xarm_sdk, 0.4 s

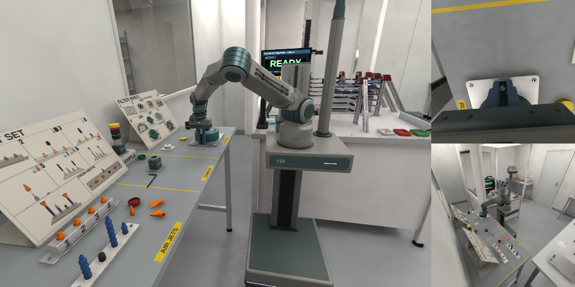R 34 -464 32, -1 0 -100, -3 -100 0, 14. Base. Camera 1064 -142 420, -91 -22 -35, -22 98 -5
arm.set_servo_cartesian([33.9, -463.8, 31.8, -179.9, 0.3, -1.6])
arm.set_gripper_position(106)
base.move(0.0, 0.0, 0.0)

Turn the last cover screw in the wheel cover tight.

arm.set_servo_cartesian([22.2, -458.9, 32.3, -180.3, 0.1, -1.6])
arm.set_gripper_position(99)
base.move(0.1, 0.0, 0.0)
